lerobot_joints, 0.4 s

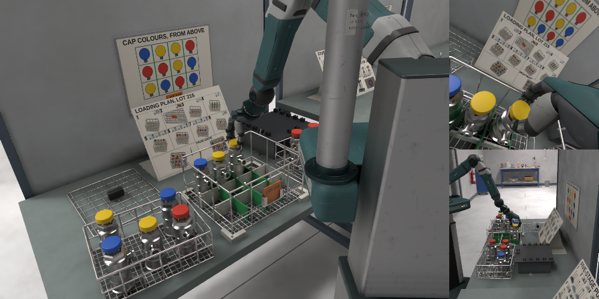R joints -39 47 111 -16 13, 482 370 922, -7 13 -99, 88 47 0, 38, tips 15 20 124, 24 72 126, 6 73 126. Torso joints 757. Base. Camera -559 307 1443, 88 9 -46, 7 -100 -6
{"j1.pos": -38.9, "j2.pos": 47.4, "j3.pos": 111.0, "j4.pos": -16.3, "j5.pos": 13.4, "grip.pos": 39, "thumb_x.pos": 14.7, "thumb_y.pos": 19.8, "thumb_z.pos": 124.4, "index_x.pos": 24.4, "index_y.pos": 71.9, "index_z.pos": 125.5, "middle_x.pos": 6.5, "middle_y.pos": 73.0, "middle_z.pos": 125.9, "t1.pos": 756.7, "forward.pos": 0.0, "left.pos": 0.0, "turn_left.pos": 0.0}

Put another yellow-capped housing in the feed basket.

{"j1.pos": -38.9, "j2.pos": 50.6, "j3.pos": 110.0, "j4.pos": -18.5, "j5.pos": 13.4, "grip.pos": 24, "thumb_x.pos": 16.6, "thumb_y.pos": 42.2, "thumb_z.pos": 119.1, "index_x.pos": 23.2, "index_y.pos": 61.7, "index_z.pos": 123.2, "middle_x.pos": 6.4, "middle_y.pos": 61.0, "middle_z.pos": 121.9, "t1.pos": 756.9, "forward.pos": 0.0, "left.pos": 0.0, "turn_left.pos": 0.0}
